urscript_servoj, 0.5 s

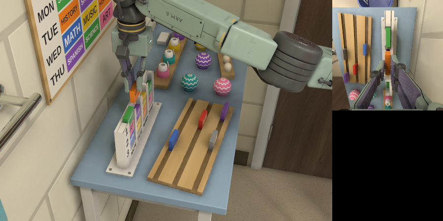R joints -59 112 87 67 70 101 -110, 776 239 190, -1 0 -100, 99 16 -1, 11. Torso joints 562. Base. Camera 393 966 757, 30 -72 -62, -92 -39 1
servoj([-1.0347, 1.9565, 1.5239, 1.1720, 1.2293, 1.7662, -1.9123])
rq_move(232)
set_torso([0.562])
set_base([0.000, 0.000, 0.0000])

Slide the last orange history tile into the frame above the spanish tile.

servoj([-1.0400, 1.9455, 1.5289, 1.1855, 1.2372, 1.7493, -1.9162])
rq_move(255)
